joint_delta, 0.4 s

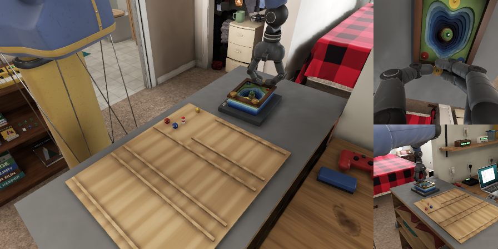R joints 93 -4 -111 64 -72 11 -13, 854 191 939, 0 1 -100, -99 13 0, 8, tips 0 -16 158, 15 7 159, -15 21 160. Torso joints 803. Camera 954 -727 1438, -35 69 -63, 91 42 -4

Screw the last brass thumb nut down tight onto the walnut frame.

R454507580478443427937492t500507496i500496498m500492496 T505
